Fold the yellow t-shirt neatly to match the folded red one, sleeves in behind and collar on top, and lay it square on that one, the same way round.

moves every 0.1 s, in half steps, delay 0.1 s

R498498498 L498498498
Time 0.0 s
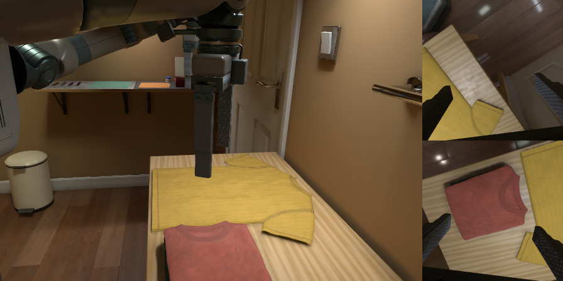C520 R506550375500600500526500597128e442494319 L489545527500600500525500597128e420502569

B502500505
B508501516
B515503532
B522505547
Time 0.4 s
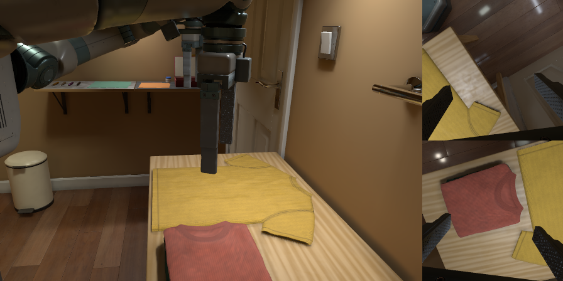C520 R509550379500600500522500597128e445494321 L487544531500600500522500598128e418502570

B528507558
L498498500 B531508565
B532508568
B531507567
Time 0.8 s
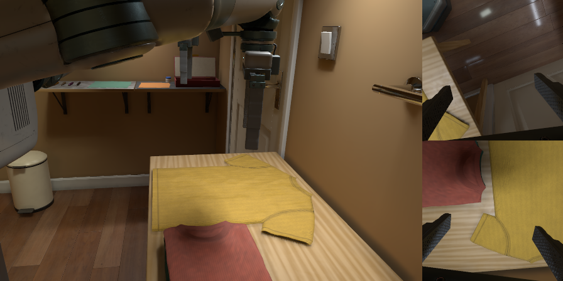C520 R527551411500600500504500600128e472494340 L478545556500600500504500600128e403502581

B529507563
B525506554
B519504541
B512502527
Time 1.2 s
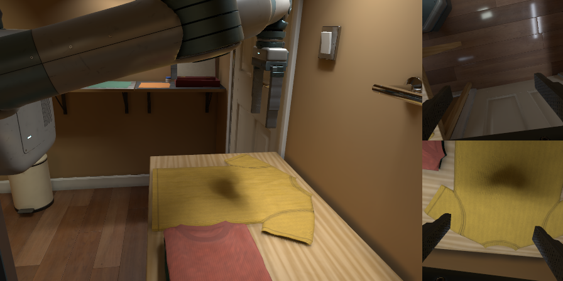C520 R538550444500600500486500599128e498494365 L464545578500600500486500599128e385503589

hold
hold
hold
hold
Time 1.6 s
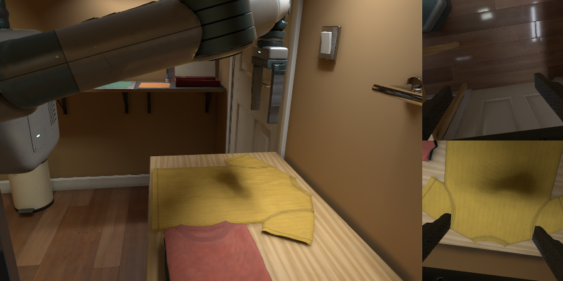C520 R539550449500600500483500599128e504494372 L460544581500600500483500599128e380503590

hold
hold
hold
hold
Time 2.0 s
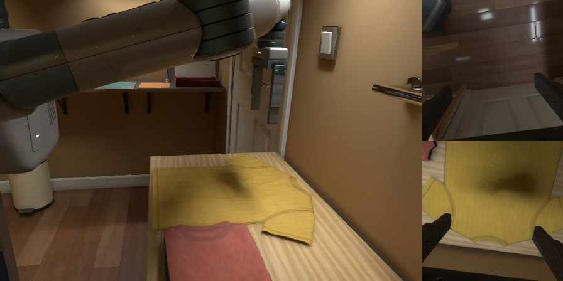C520 R539550450500600500483500599128e504494372 L461545581500600500483500599128e380502590

R486504501500500500497 L509504486500500500497
R473512506 L521512473500500500491e524496499
R459518511500500500495 L532520460e536496498
R452522515500500500488 L539524453500500500494e542494497
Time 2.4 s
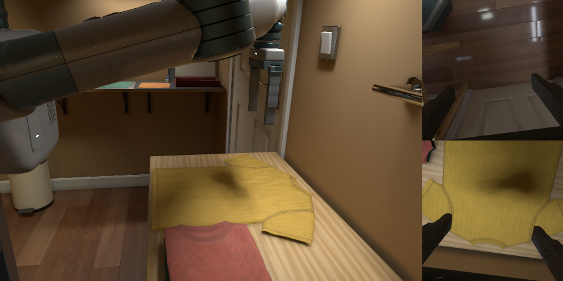C520 R536552450500600500483500599120e504495372 L463546579500600500483500599119e381502590

R444524516 L545528445
R439528520500500500493 L552532439500500498493
R433532521 L557536432
R427534522502500502492 L562538429500500498492
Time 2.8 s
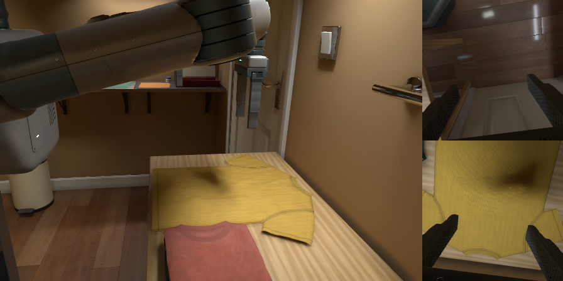C520 R527556454500600499483501599106e504496372 L472552570500600500483500599106e389500589

R421536523 L565540424e580482482
R419536524500498502491 L569542421500500500491
R416540527 L570544417
R414540529500500500492 L572546417500500498492
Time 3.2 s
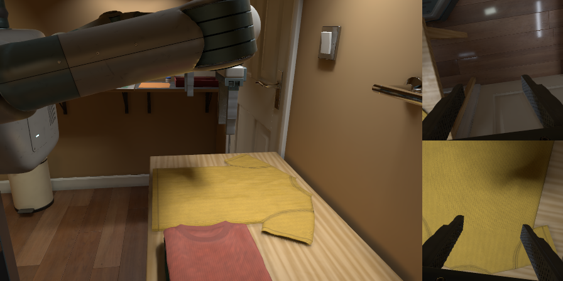C520 R513563458500600500483500599089e505498373 L484559557499600500483499599089e402495586

R412542530 L573546414
R412540528502500500491 L575546414500500498491
R412542528e498514537 L575546414e600490453
R414540527500500502492 L575546414500500498492e599494447
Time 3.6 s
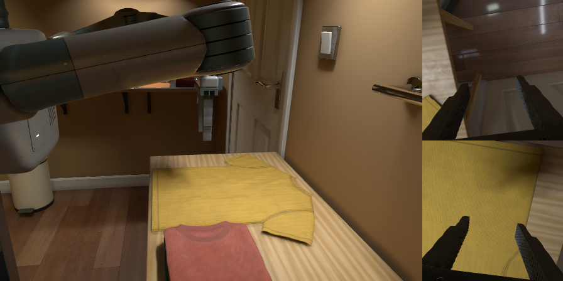C520 R498571464501600500483500599072e505501378 L497568542499600500483499599072e419493580

R416540527 L572546417e598498444
R416538527500500502493 L570544419500500498493e592506445
R418538526 L569542421e588510444
R421536523500498500493 L565542424500500498493e584514443
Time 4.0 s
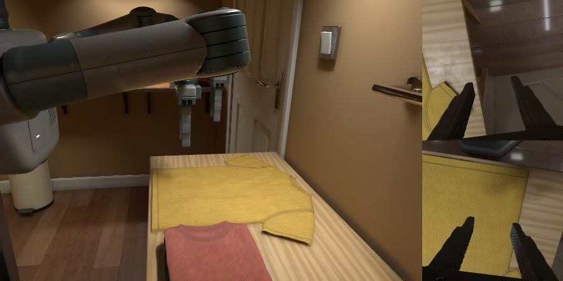C520 R484578469500600500483500599057e504502386 L510576528499600500483500599057e436492571

R427534522 L562538427e577516442
R433532521500500500495 L557536434500500498495e571518443
R439528520 L552532439
R442524517502500502497 L547528445500500498497
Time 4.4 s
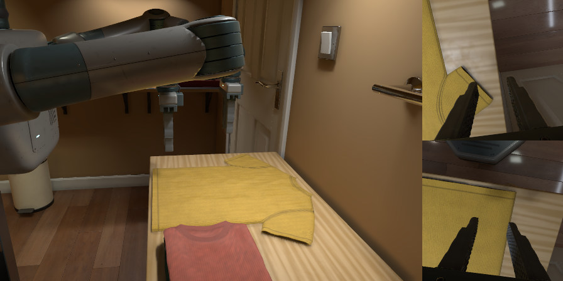C520 R471585473500600499483501598045e503505394 L521584516499600500483500598045e450494561

R450522515 L541524452
R459518511 L532520460
R475510506 L519512475
R486504503 L509504486
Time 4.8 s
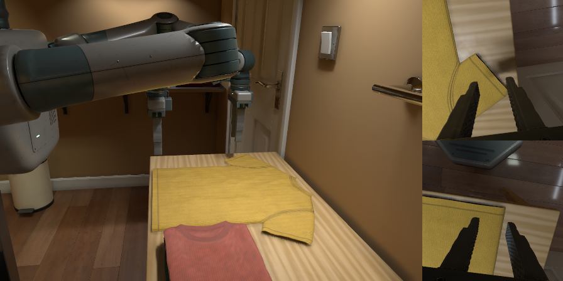C520 R463589476500600500482500598042e501507400 L528588508500600500483500598042e459497553

L501498496
hold
hold
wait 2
R497496497 L497496497
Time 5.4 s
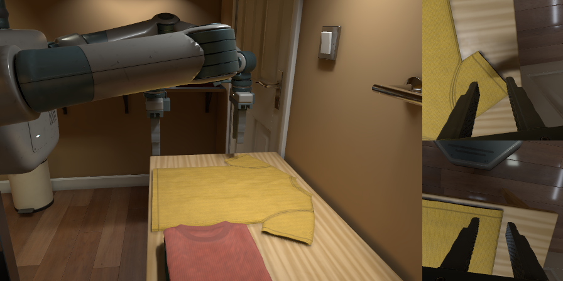C520 R462589476500600500482499598042e501508402 L529589507500600500483500598042e460498552

hold
hold
L498496498
L498496498
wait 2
R499508496 L499506494
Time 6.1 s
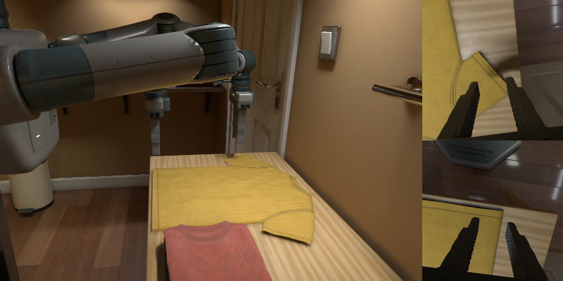C520 R462589476500600500482499598042e501508401 L529588507500600500483500599042e460497552

R501518494 L500516490
R503528493 L501528487
R505536493 L503536487
R503540493 L503542487e517522486
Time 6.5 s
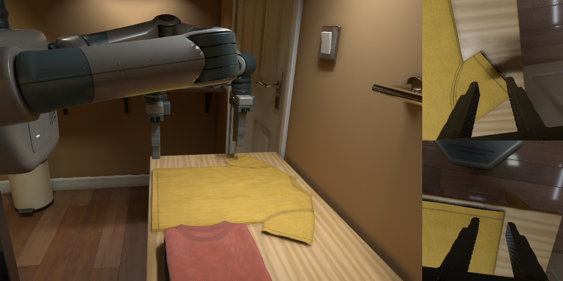C520 R463592475500600500482499598042e501509401 L529592506500600500483500599042e461499552

R503544493500500498500 L501544487
R501544496 L500544490
R499542496 L500542492
R500536498 L499538496
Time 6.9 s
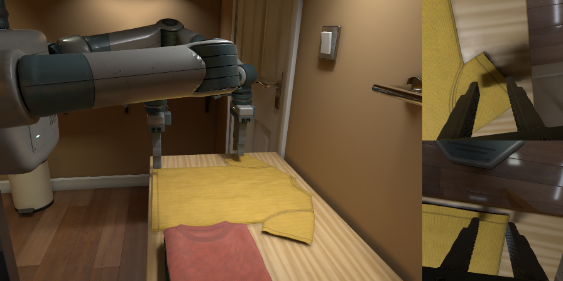C520 R463600474500600500482500598042e502514401 L530600504500600500483500598042e463502550

R500530498 L499530496
R500518498 L499518496
hold
hold
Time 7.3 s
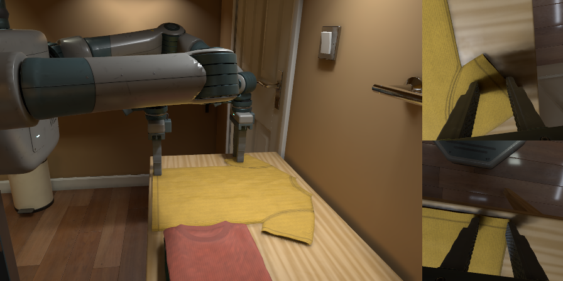C520 R463605474500600500482500598042e502518402 L530605504500600500483500598042e465506549

L498498498
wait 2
R499502496 L499500496
R499504494 L499504494
R499506494 L499506494
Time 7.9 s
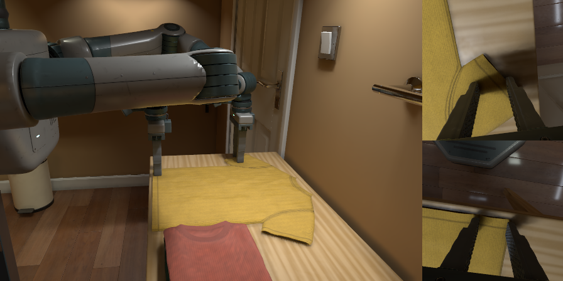C520 R463606474500600500482500598042e502518402 L530605504500600500483500598042e465506549

R499506496 L499506496
R499506496 L498506498
hold
L498504498
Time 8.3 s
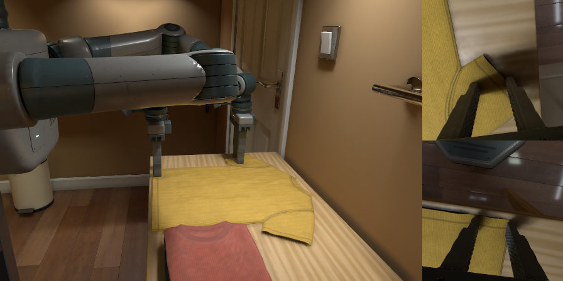C520 R463606474501600500482500598042e502519402 L530606504501600500483500599042e465507549

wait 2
R499504496500500500494 L497504497500498500494
R499504494 L499504494
R500504492500500500492 L498504492500500502495
R500504492 L498504492
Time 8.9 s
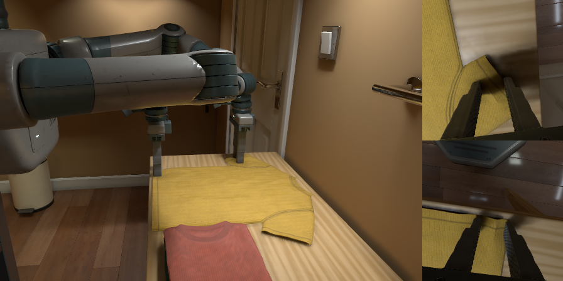C520 R463606474500600500482500598036e502519401 L530606503501600500482500598037e465507549

R500504492500500500496 L498504492500500500494
R500504490 L498504490
R500504490500500500495 L498504490500500500495
R500504490 L500504490
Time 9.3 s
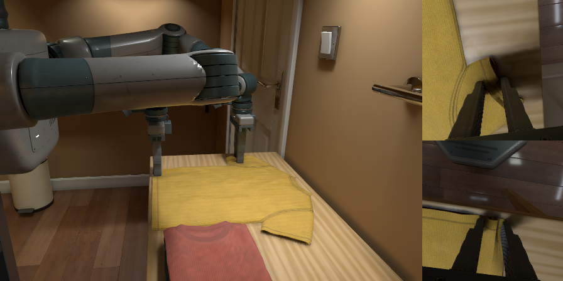C520 R464606473500600500482500598027e503519401 L530606502500600501482500598026e466507548

R500504490500500500495 L500504490500500500495
R500504490 L500504490
R500504490500500500495 L498504490500500500495
R500504490 L498504490
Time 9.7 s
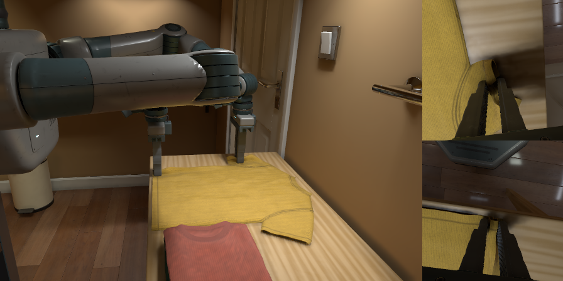C520 R464606472500600500482500598016e503519399 L531606501501600501482499598016e466507547

R500504490500500500494 L498504490498500500494
R499504488500500500494 L500504490498500500494
R499504488 L500504490
R500504490
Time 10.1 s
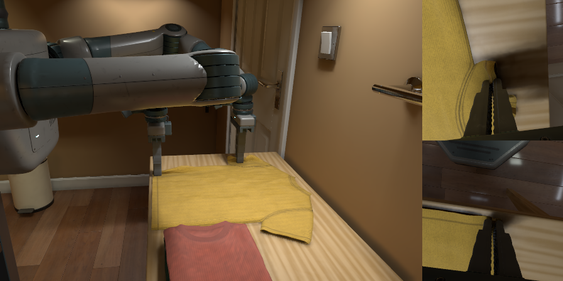C520 R464606470500600500482500598005e503519398 L531606500501600500482500598004e467507547

hold
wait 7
R499502496 L497498495
R499498496 L498492492
R499498494 L497486488
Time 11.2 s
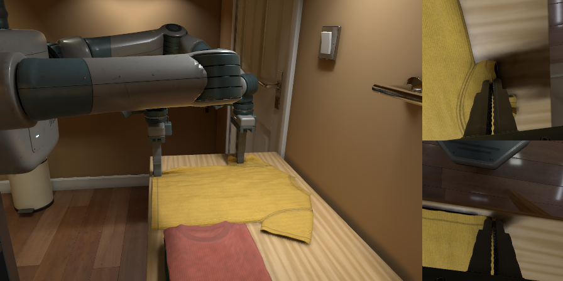C520 R464606470500600500482500598005e504519397 L531606499500600500482500598004e467507546

R499496494 L499482488
R499494494 L499476486
R499492494 L501474485
R499490494504500501500 L502472483504500501500
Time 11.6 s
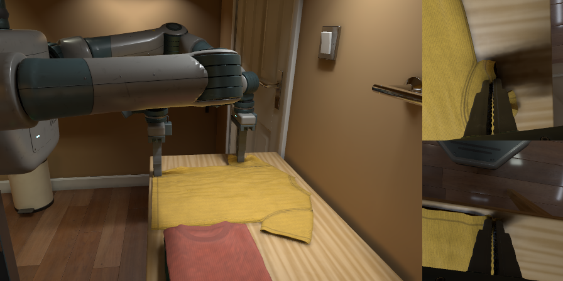C520 R464605469500600500483500598005e504518397 L531604497500600500482500598004e467506546

R499490494511500502500 L502470481506500501500
R500490492515500503500 L501468477509500502500
R500490490517500502500 L500466473511500502500
R500490492517500502500 L502464471511500502500
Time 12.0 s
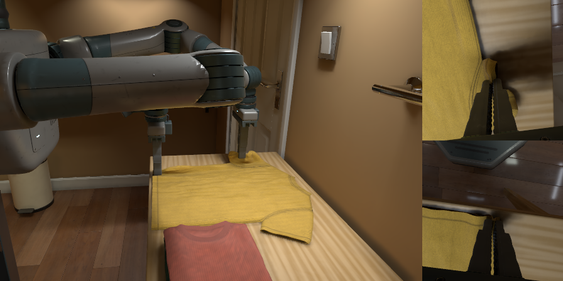C520 R465604468499600504483496598005e505518393 L532599495500600503482497598004e469503543

R500490492517500502500 L504464471511500502500
R500488492519500504500 L503462469511500502500e521472448
R500488490519500504500 L504464464513500501500e522474444
R499488488521500504500 L504464462513500503500
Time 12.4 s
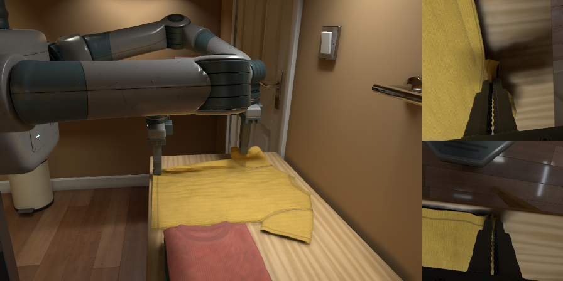C520 R465602467498599515483485597004e507520384 L532593490498600509482491598004e472498536

R499488488521500504500 L504468460513502503500
R499490488521500504500 L506472460513500503500
R499492488521500504500 L505476458513500501500
R501492487521502504500 L505480456513500501500
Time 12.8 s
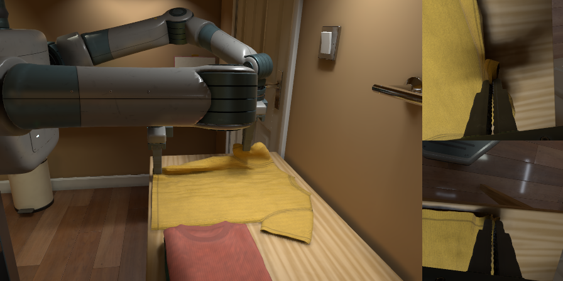C520 R465600465495596527483472595004e508523373 L534587483497599517483483597004e475494526

R499492488521500504500 L505484456513500501500
R499494488521500504500 L505492456513500501500
R501496487521500504500 L505498456513500501500e521504428
R499498488522500505500 L505506456513502501500
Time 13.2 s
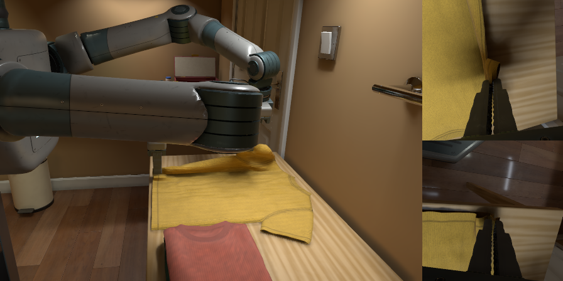C520 R466599463493592539484460590004e508528362 L535584476495597524483475595004e479493515

R499500488521500504500 L505510458513502501500
R499502488521500504500 L505514458513500501500
R500502490521500504500e484534436 L504520460513500501500
R500504490521500504500 L504524462513500501500
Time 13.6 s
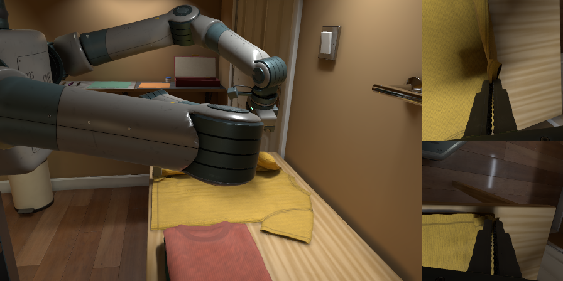C520 R466599461491586551485448584004e506535350 L536586468494595532484468593004e482495503

R500504492519500504500 L505526466513500501500
R498506492519500504500 L503528469513500501500
R498504492519500504500 L502528471511500502500
R498504492519500502500 L502528473511500502500
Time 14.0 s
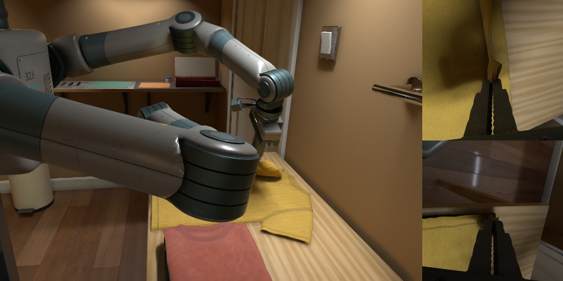C520 R466600459489578561487438577004e503541340 L537591462493592539484460590004e485500492

R499504494517500502500 L503528475511500502500
R499506494517500502500 L501528477510502500500
R499506496515500503500 L502526479508502500500
R499504496515502501500 L500524484508500500500e504544462
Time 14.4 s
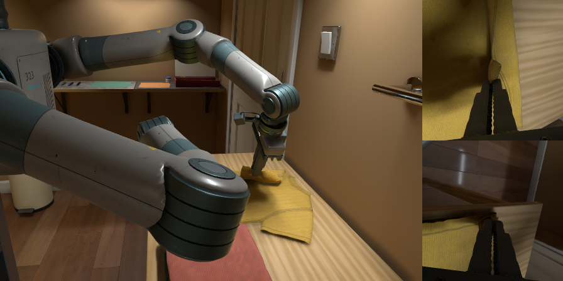C520 R466601458488571569488430570004e499547331 L538596457492589545485454588004e486506482

R498502498513502501500 L499520486508500500500e503546469
R498502498509500502500 L497518488
R498502498506500501500 L498514492
R500502500 L499514494
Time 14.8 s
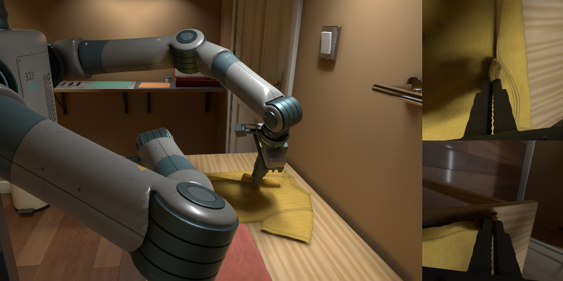C520 R466602457487565575489424564004e496552325 L539600454492587549485450586004e487512477

R498502500 L501510494500500500500
L499506496
R498500500
hold
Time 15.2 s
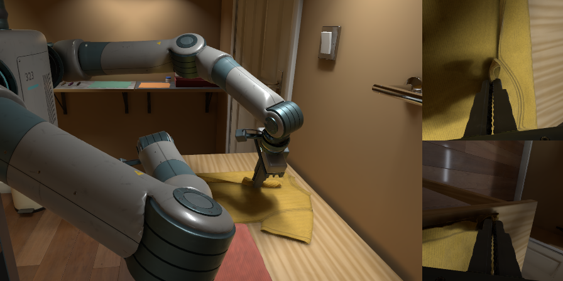C520 R467603457487564576489423563004e495553324 L539603452491587549485450585004e487515475

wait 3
R497500503 L498498502
R497500505 L499498504
hold
hold
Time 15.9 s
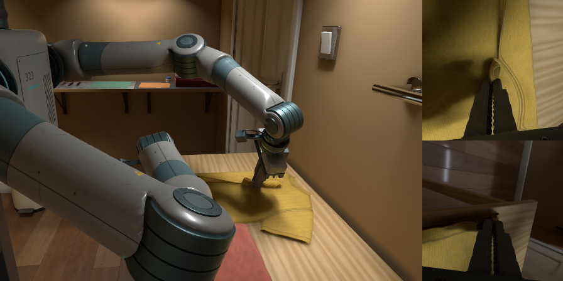C520 R467603457487564576489423563004e495553324 L539603452491587549485450585004e487515475

hold
R497498503 L497498505
R497494505500500500514 L495496507500500500514
R496490509 L494492511
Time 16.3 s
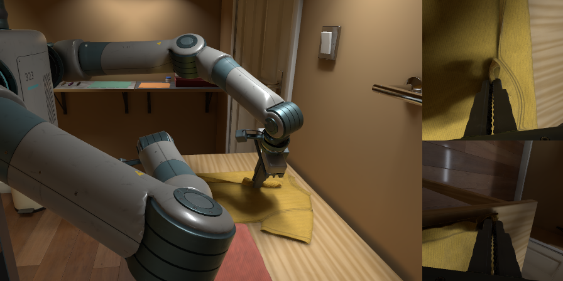C520 R467603457487564576489423563007e495553324 L539603453491587549485450585004e487515476

R496492509498500500520 L495488515500500500525
R496488511 L495486515
R497494507 L497486513
R498492502 L497486507
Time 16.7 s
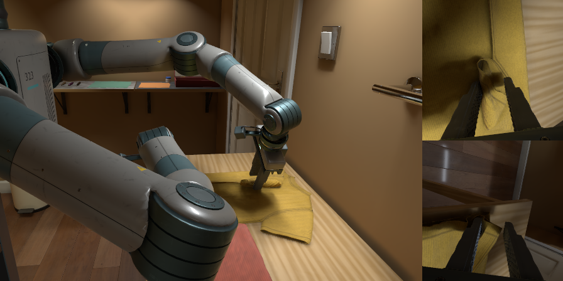C520 R466600459487564576489423563035e496552326 L538601455491587549486450585036e487513478

R497488497 L498484500
R499484488496500499500 L499480494498500500500
R500480480494500499500 L499476488494500499503
R502476473491500498503e505450487 L500472484491500498500
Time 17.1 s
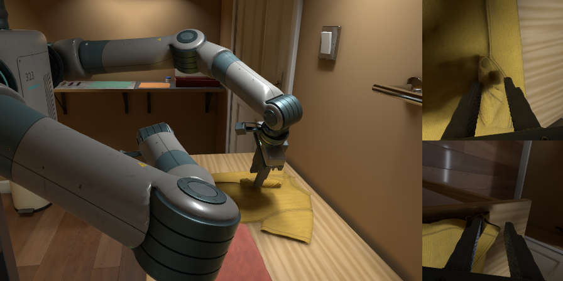C520 R466598458487565575489424564036e496550326 L539599455491587549486450586036e487512479

R504472471489498498504 L500468482491500498500
R503468467489498498500 L501462477489500498500
R504464462487500499500 L501458475487500499503
R503462458487500499500 L502456473487498497500e496474499
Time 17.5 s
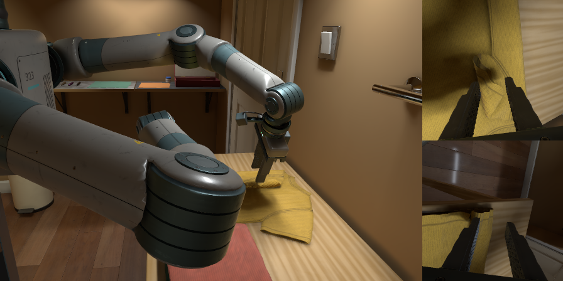C520 R467593452487569571488428568040e497541323 L539593451492590544485456588043e486508480

R505462458485500497500 L502456473487498497500
R502472471489498498503 L502466481
L500482492494500499500
hold
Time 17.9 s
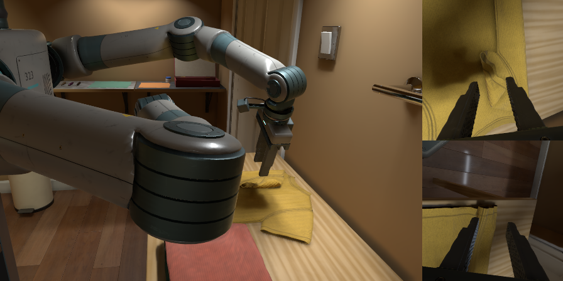C520 R468588445488574566487433573043e497531320 L540587447493592538484462591042e486504480

hold
hold
R501496485 L485496505498500500500
R505494468 L474496510496500499500
